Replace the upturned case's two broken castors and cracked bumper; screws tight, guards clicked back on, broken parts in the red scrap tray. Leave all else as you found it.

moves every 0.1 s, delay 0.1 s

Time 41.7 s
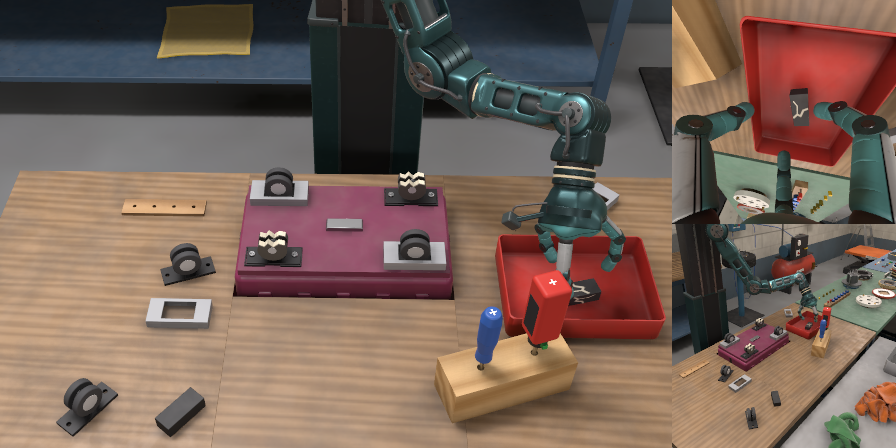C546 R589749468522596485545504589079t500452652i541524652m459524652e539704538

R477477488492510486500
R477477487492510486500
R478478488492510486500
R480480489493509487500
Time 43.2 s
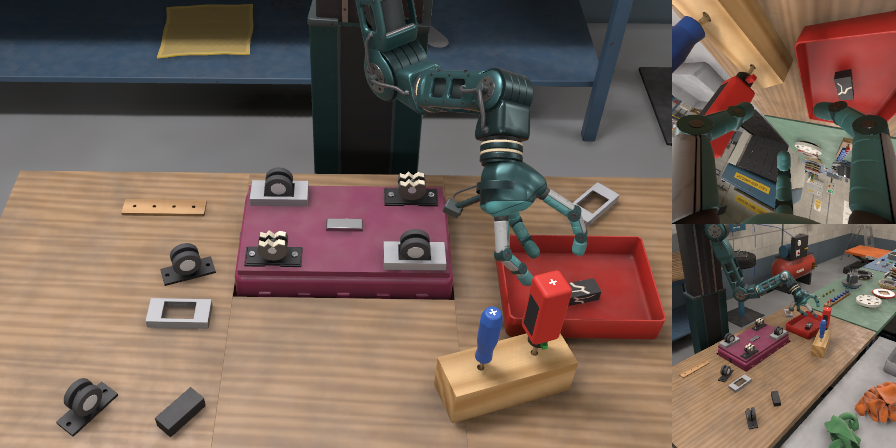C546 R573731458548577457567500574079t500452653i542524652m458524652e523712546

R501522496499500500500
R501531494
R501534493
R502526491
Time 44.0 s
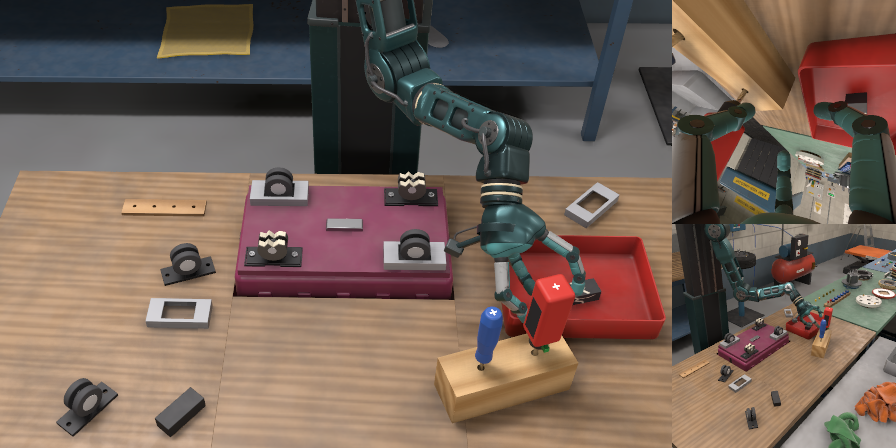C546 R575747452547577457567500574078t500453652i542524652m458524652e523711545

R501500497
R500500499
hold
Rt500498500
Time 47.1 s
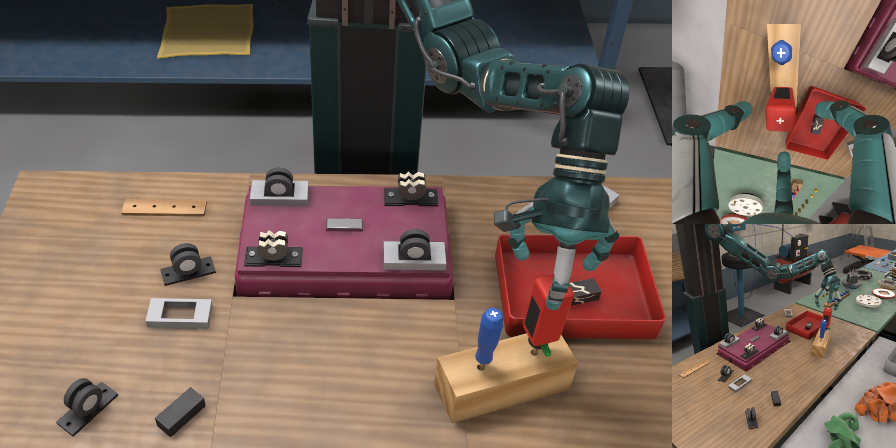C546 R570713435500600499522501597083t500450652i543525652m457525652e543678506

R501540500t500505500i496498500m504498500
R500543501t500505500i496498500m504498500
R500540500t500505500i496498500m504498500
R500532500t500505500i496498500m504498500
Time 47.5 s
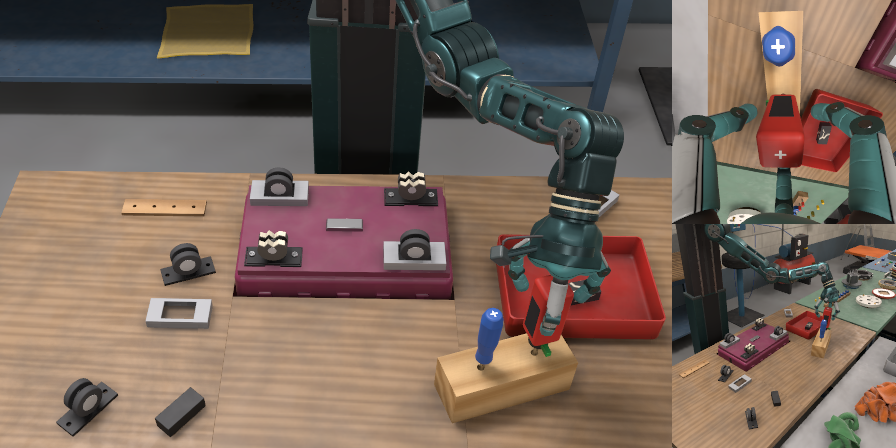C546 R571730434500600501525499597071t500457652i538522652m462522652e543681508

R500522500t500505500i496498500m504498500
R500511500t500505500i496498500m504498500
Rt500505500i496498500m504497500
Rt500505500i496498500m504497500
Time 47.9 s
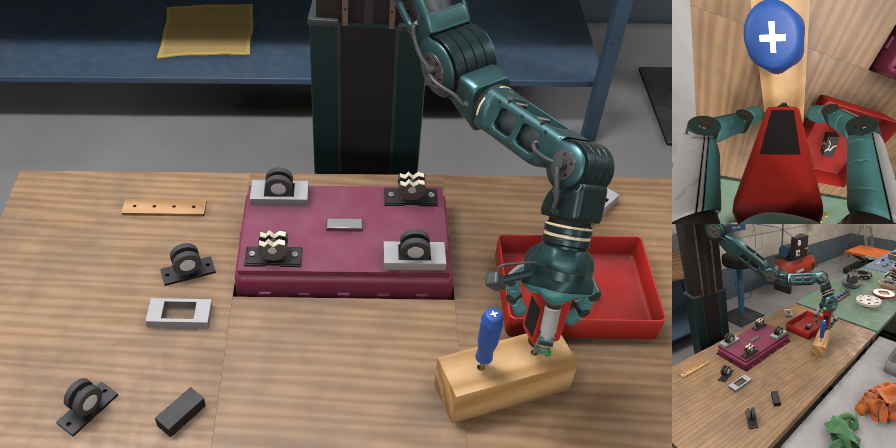C546 R571740434500600501525499597060t500463652i534520652m466520652e542682509

Rt500504500i496498500m504497500
Rt500505500i496498500m504498500
Rt500499500i496498500m504498500
Ri496498500m504498500
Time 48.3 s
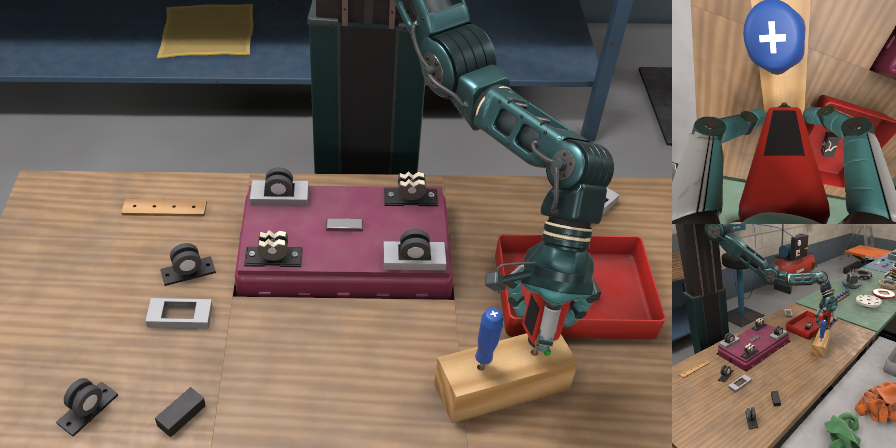C546 R571740434500600500525500597049t500468652i529517652m471517652e542682509

Ri501500500m504498500
Rm504498500
Rm504498500
Rm504498500
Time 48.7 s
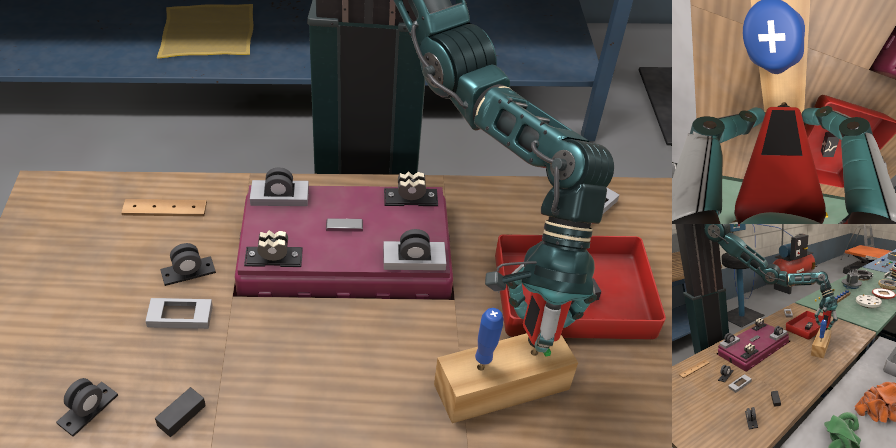C546 R571740434500600500525500597047t500466652i529517653m476514652e542682509

Rm504498500
Rm504497500
R500500500m504497500
Rt500509497i489493496m511494495
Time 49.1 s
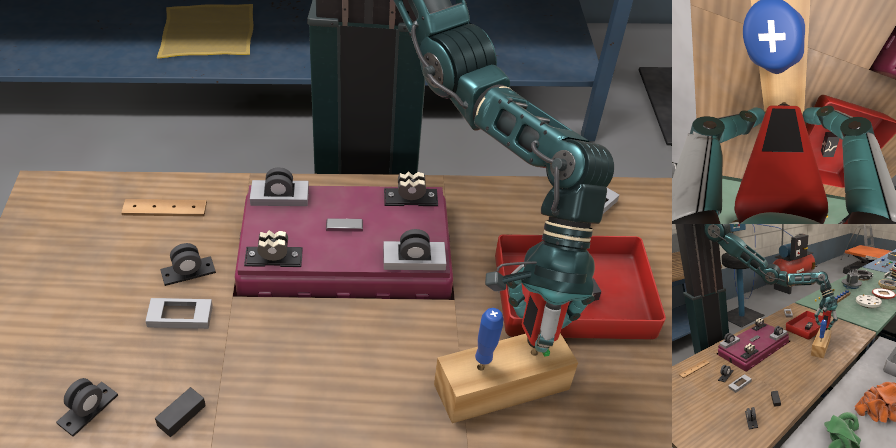C546 R571740434500600500525500597044t500466652i530517653m480512653e542682509

Rt500528488i466480481m532482477
Rt500542476i453473461m544474455
Rt500544471i451472454m546473448
Rm545474450
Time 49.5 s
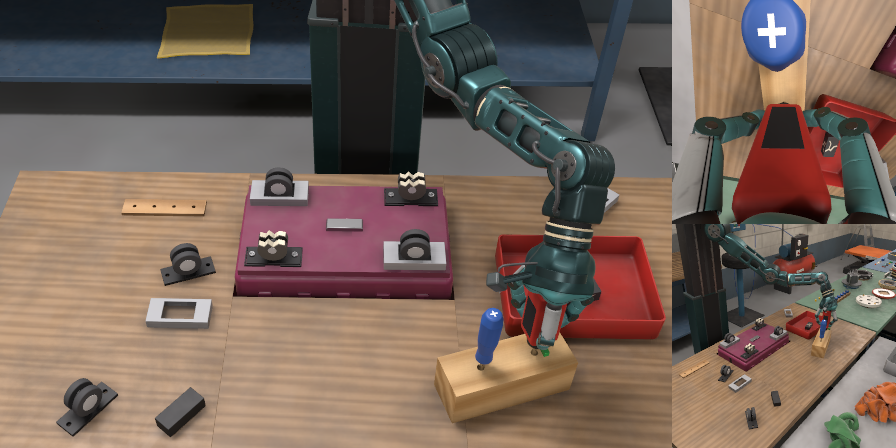C546 R571740435500600500525500597035t500470651i525515651m484509651e542682509

Rm544475451
R498496500
R498485500
R499471499
R500458499
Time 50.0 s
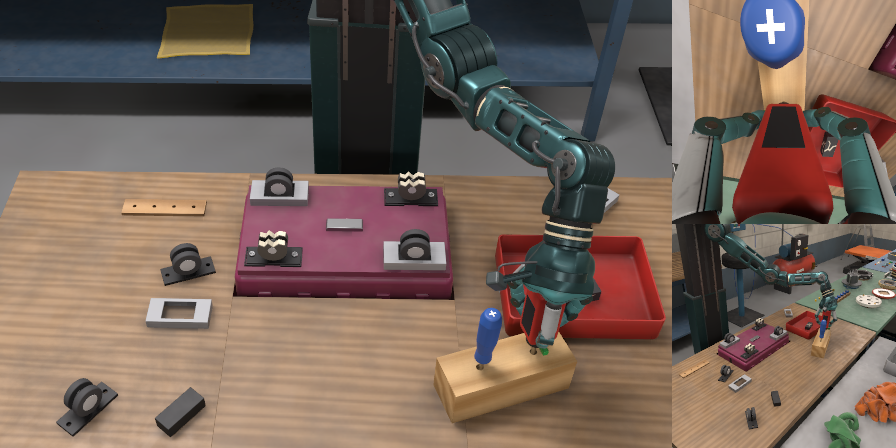C546 R571739435500600501525499597034t500470651i525515651m485509650e542682509

R498452499
R493451496
R486454492
R483462490
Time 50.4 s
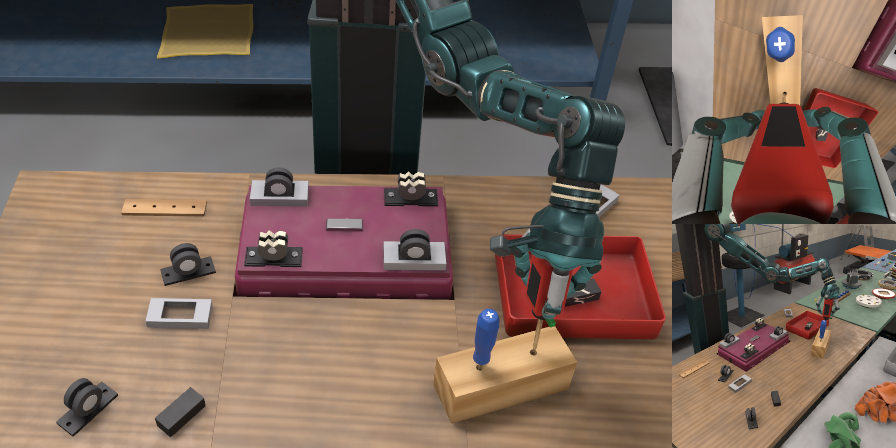C546 R570720434500600500525500597034t500470651i525515651m485509650e543679507

R484473491
R490486494m543475453
hold
hold
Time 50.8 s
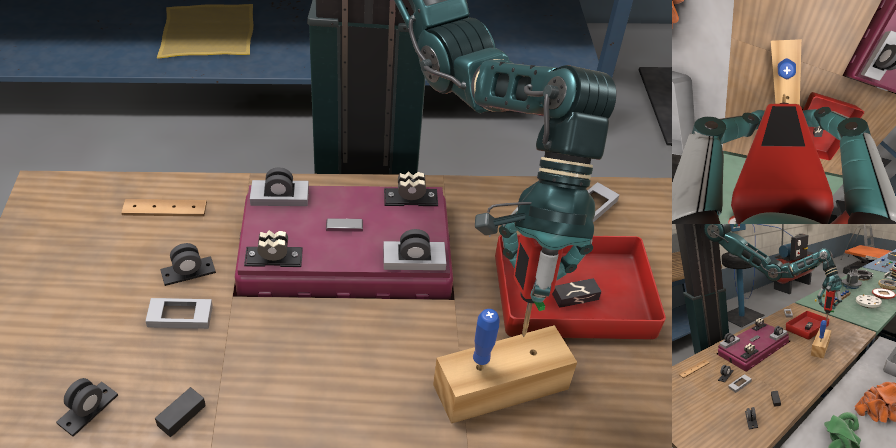C546 R563709430500600500525499597034t500470651i525515651m485509650e541675502

R501498501
B499500500
B492500500
B480500500
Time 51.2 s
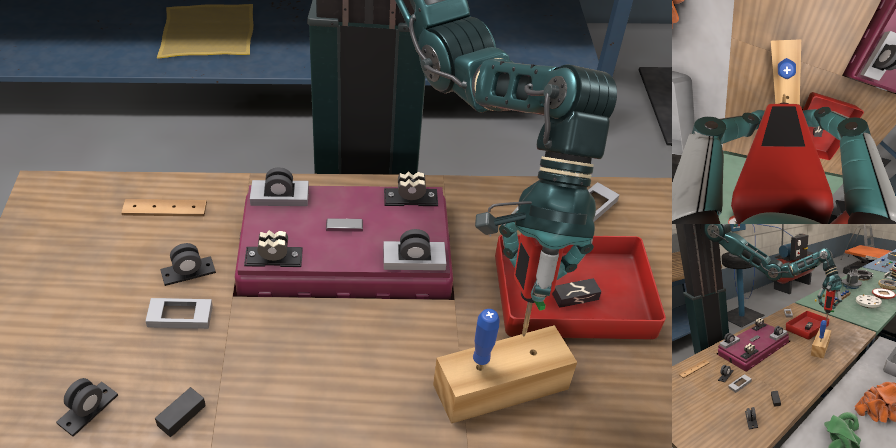C546 R564709430500600500525500597034t500470651i525515651m485509650e541674502

B465500500
B453500500
B444500500
B439500500
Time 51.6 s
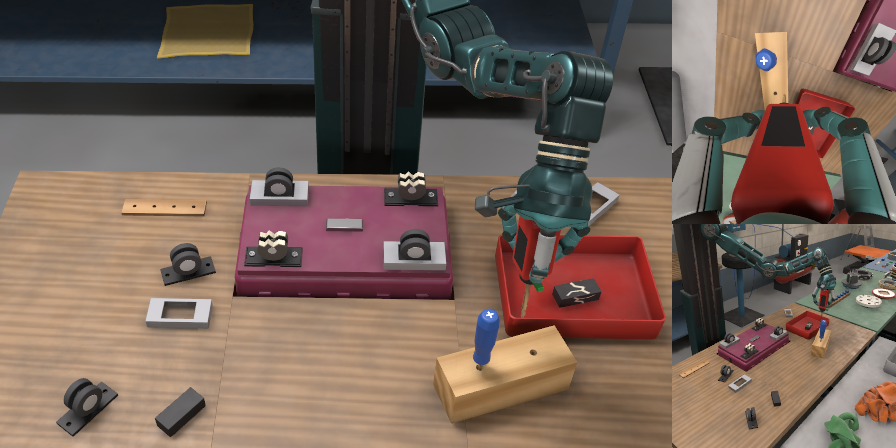C546 R565709442500600501525499597034t500470651i525515651m485509650e542674515

R500498502499500500500 B439500500
B443500500
B451500500
B462500500
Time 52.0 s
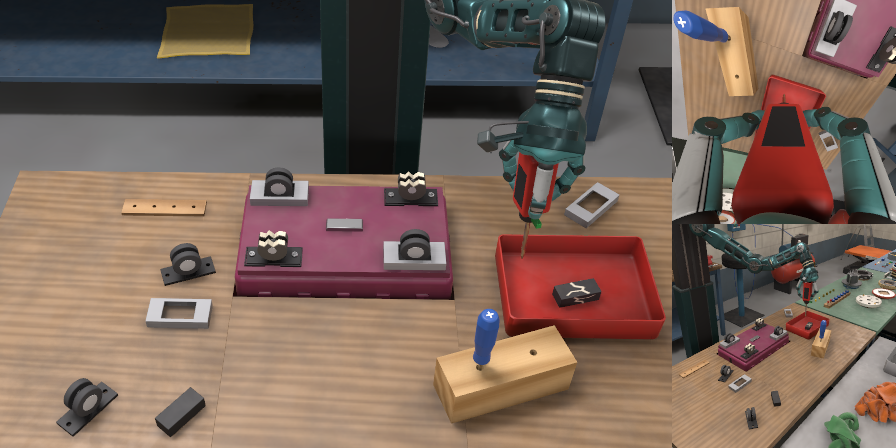C546 R569708469500600500525500597034t500470651i525515651m485509650e546675541

B475500501
B489500500
B497500493
B498500479
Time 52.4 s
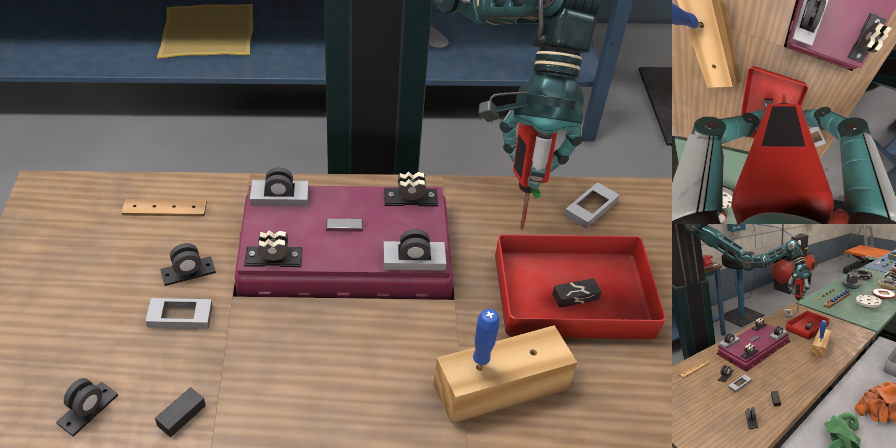C546 R571708481500600499525501597034t500470651i525515651m485509650e547675553

R498500497 B495500463
R497497501 B492500449
B489500439
B488501431
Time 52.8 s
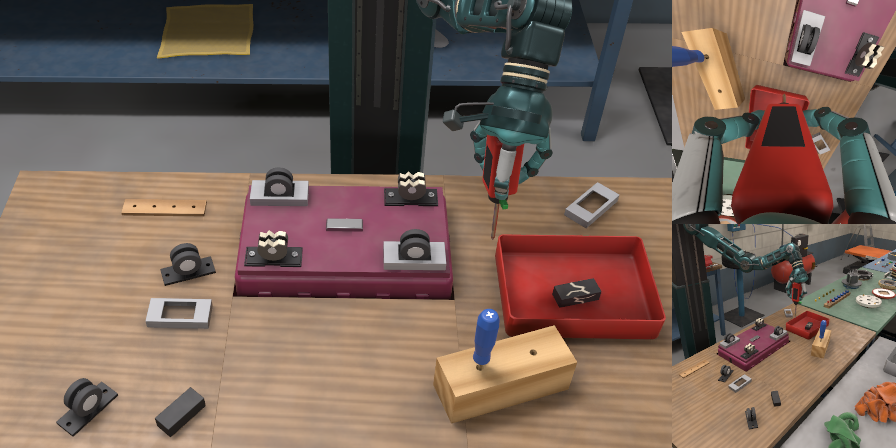C546 R555709476500600500534500594034t500470651i525515651m485509650e539675552

R499498501 B487501426
R499500499i452471454m543475454 B487501425
B488501428
B489501432
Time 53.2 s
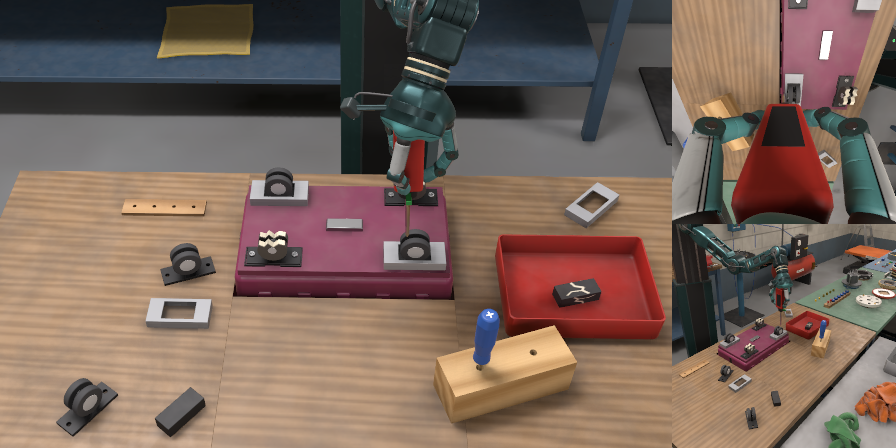C546 R522709478500600500553500585034t500470651i525515651m485509650e522675554

B490501440
B492500452
B494500465
R502499499 B496500479
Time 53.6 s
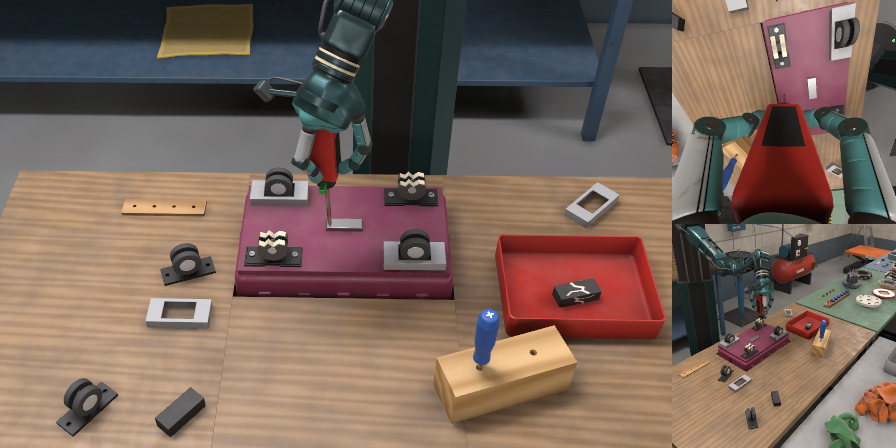C546 R494709484500600500567500574034t500470651i525515651m485509650e507675559

R502500498
R503499499
hold
hold
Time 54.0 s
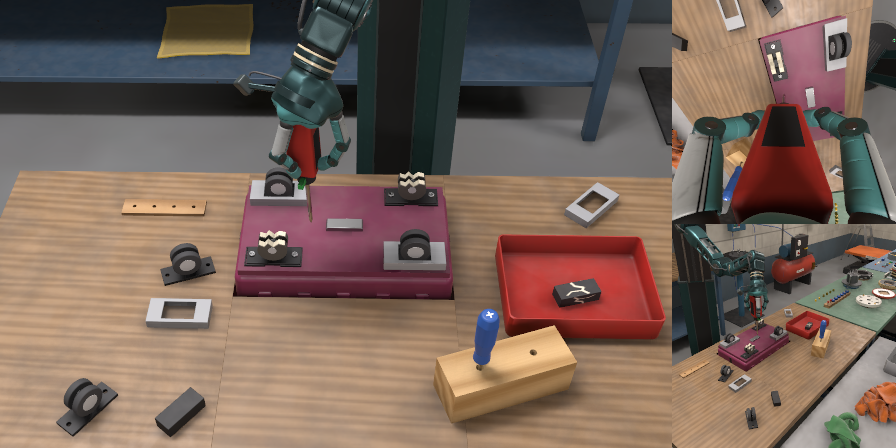C546 R489709486500600500570500572034t500470651i525515651m485509650e505675560

hold
R489499501500501500500
R477501500500503501500
R463502500500504501500t500543471i452471454m543475455
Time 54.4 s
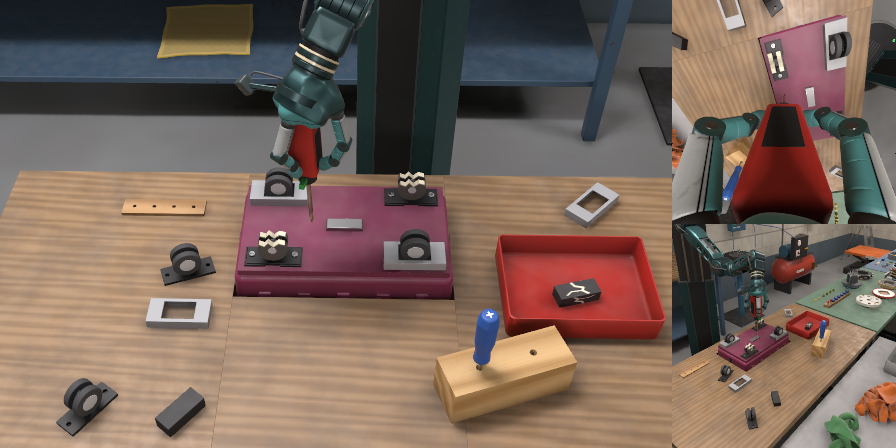C546 R488709486500600500570500571034t500470651i525515651m485509650e504675560

R455504499500505501500
R453508500500506501500i452471453
R460514500500506502500i452471453
R476521500499504502500i452471453
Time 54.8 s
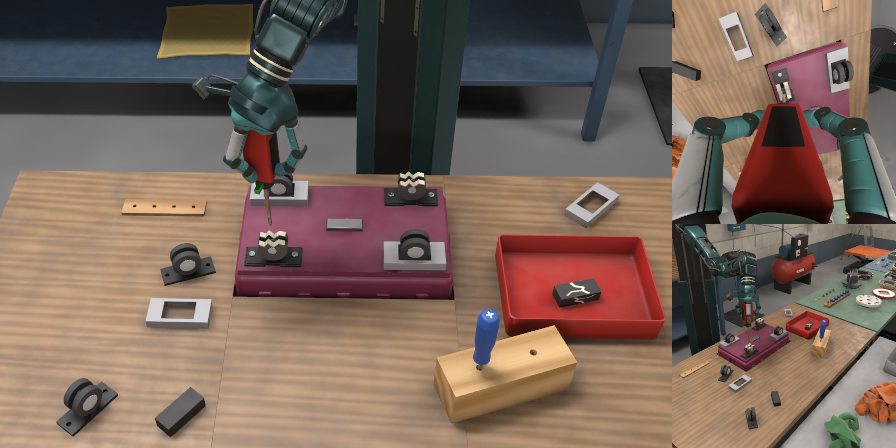C546 R470711485499600500575500566034t500470651i525515651m485509650e496672559

R493527500499503501500i452471453
R503525501i452471454m543475456
R504516500500500501500i452471454
R502507500i452471454
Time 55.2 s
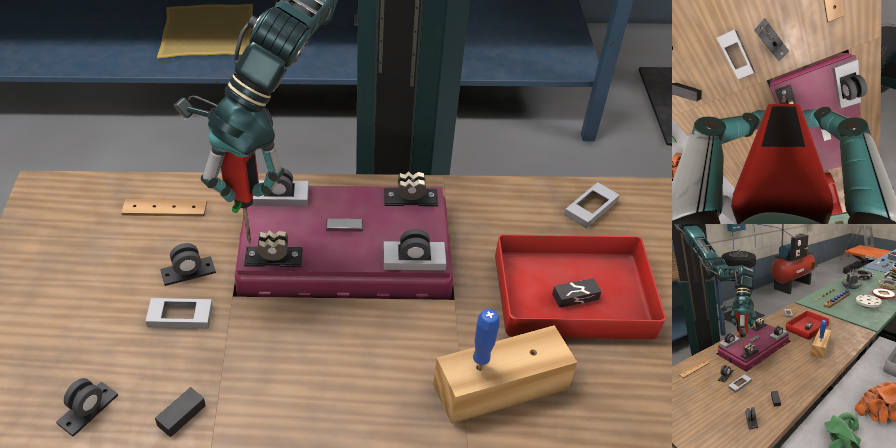C546 R464722485498600500578502562034t500470651i525515651m485509650e494673560

Ri452471454
R500499501i452471454
Ri452471453
Ri452471453
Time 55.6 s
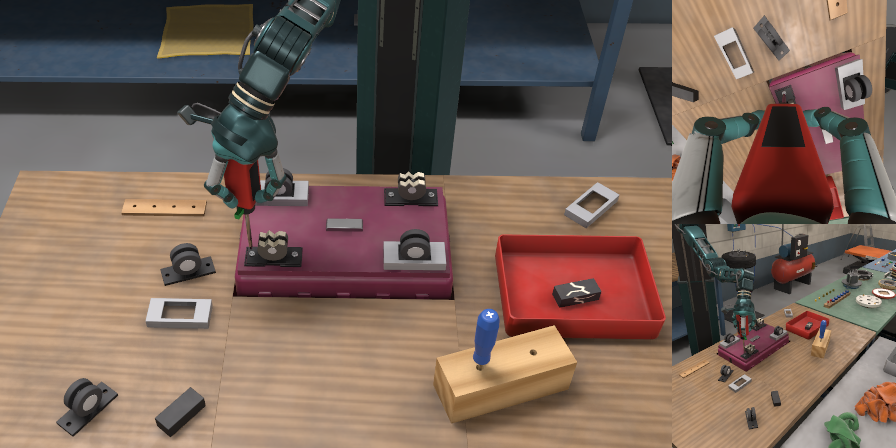C546 R465724485497600500578502563034t500470651i525515651m485509650e494673561

Ri452471453
Ri452471453
Ri452471453
Ri452471453
Ri452471453
Ri452471453
Ri452471453
Ri452471453
R500501500i452470453
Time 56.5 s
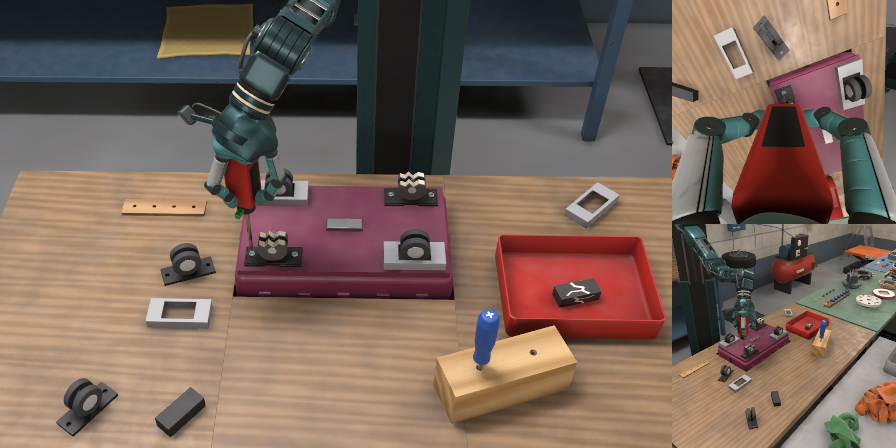C546 R465724485497600500578502563034t500470651i525515651m485509650e494673561

R501504500i452470453m543475457
R501505500i452470453
R500504500i452470453
R500504500i452470453
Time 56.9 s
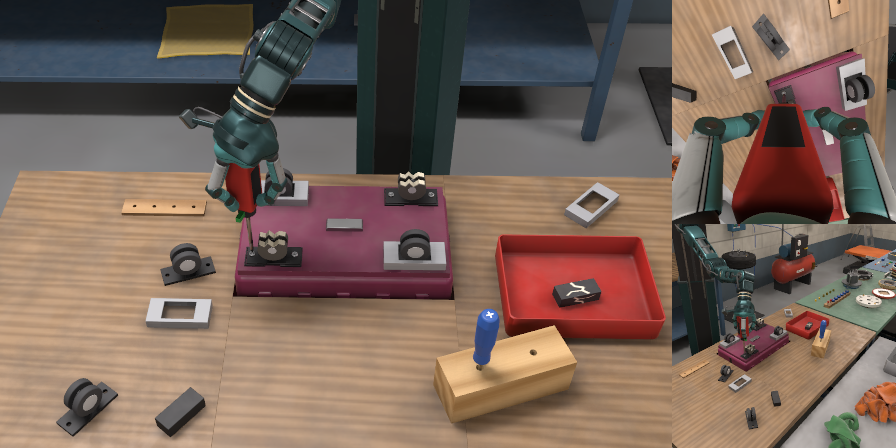C546 R465726485497600500578502563034t500470651i525515651m485509650e494673561

R500505501i452470453
R500507501i452470453
R500510501i452470453
R500511501i452470454
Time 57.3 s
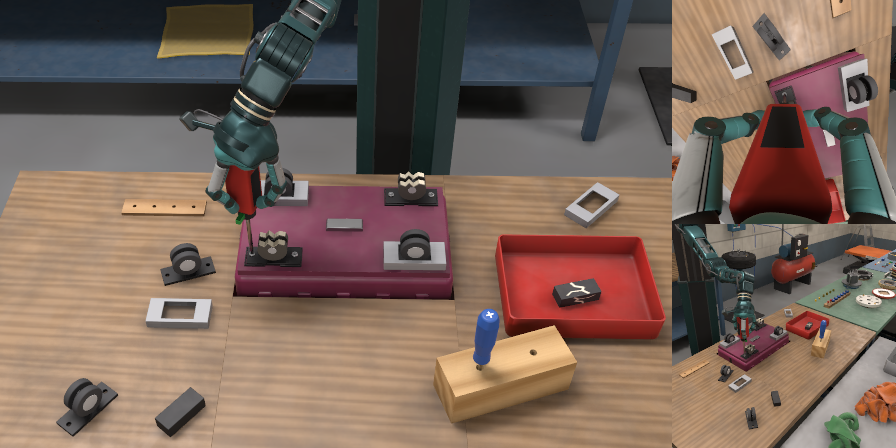C546 R465727485497600499578503563034t500470650i525515650m485509650e494673561

R500512501i452470454
Ri452470454
R500512501i452470454
Ri452470454
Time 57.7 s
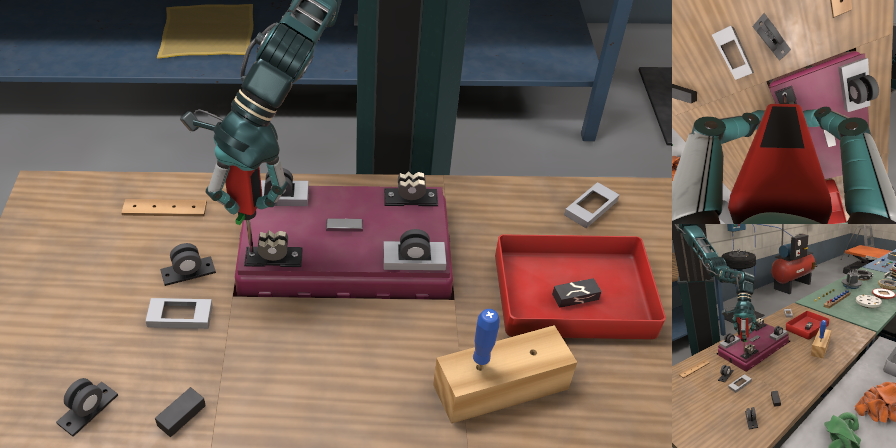C546 R465727485496600499578503562034t500470650i525515650m485509650e494673561

Ri452470454m542475458
Ri452470454
R500511501i452470454
Ri452470454
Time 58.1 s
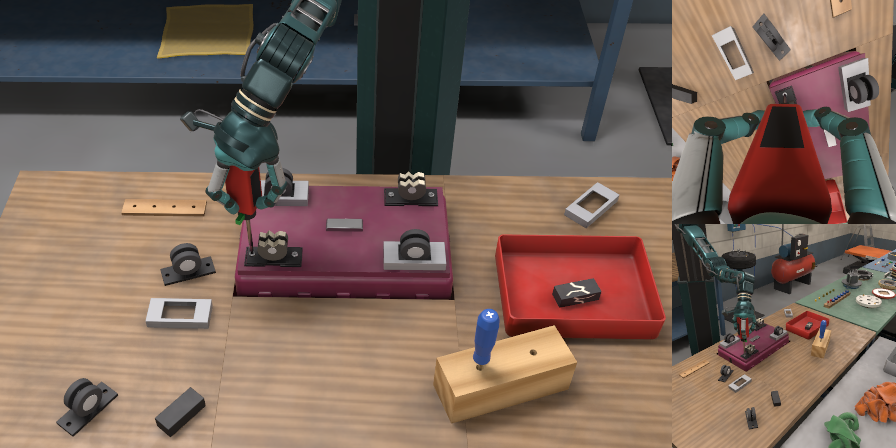C546 R465727485496600499578503562034t500470650i525515650m485509650e494673560

R500511501i452470454
Ri452470454
R500511501t500543471i452470454
Ri452470454
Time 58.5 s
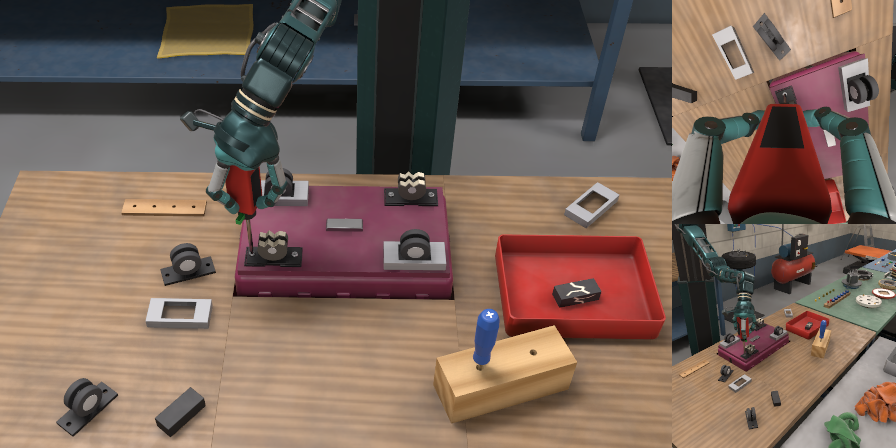C546 R465727485496600499578503563034t500470650i525515650m485509650e494673560

R500511501i452470454
R500511501i452470454
R500511501i452470454
R500511501i452470454
